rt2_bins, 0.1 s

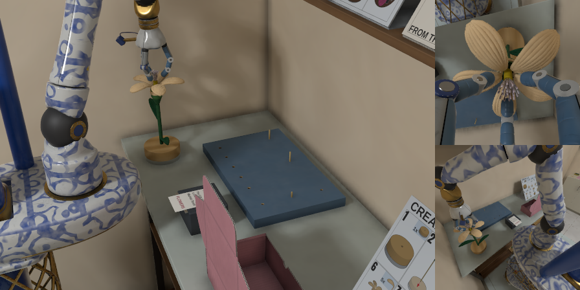R 366 335 301, 1 0 -100, 67 74 1, 38, tips 0 -27 147, 24 14 147, -24 13 147. Base. Camera 23 -1288 958, 27 83 -49, 94 -34 -4

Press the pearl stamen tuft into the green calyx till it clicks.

0 128 128 135 128 128 128 184 128 128 128 128 128 128 128 128 128 128 128 128
